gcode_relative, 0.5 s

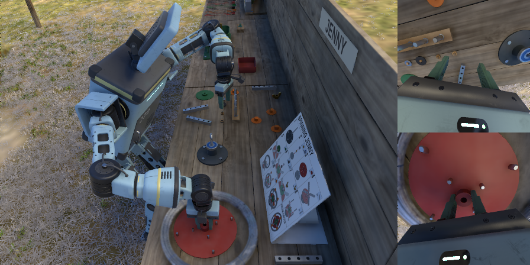R 538 -437 869, -1 -1 -100, 98 22 -1, 33. L 440 180 1006, 0 -1 -100, -17 -99 0, 68. Base. Camera 808 -1012 1811, -32 72 -62, 94 34 -8

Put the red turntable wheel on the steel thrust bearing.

T1 G91 G1 X-17.8 Y70.7 Z83.8 A0.1 B-0.2 C-3.7 S0.4
M100 (base) 0.3 -0.1 0.0
